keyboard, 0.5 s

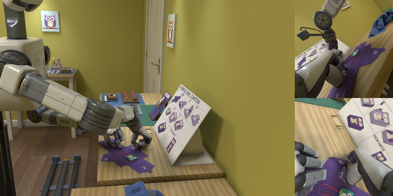R -23 592 1110, -13 99 -11, 75 17 64, 0, tips 18 38 103, 19 58 105, 6 43 65, -10 40 58, -21 40 53. L -110 583 1119, 59 78 -21, -70 62 34, 0, tips 21 -44 80, 17 -48 125, 6 -44 74, -10 -40 66, -22 -39 60. Base. Camera 593, 1 28 96, 100 -3 0

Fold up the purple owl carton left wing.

R> d1 w1 thumb -1 3 0 index 0 -3 1 middle 0 1 -1 ring 0 2 -2 little -1 1 -1 L> index 0 -2 1
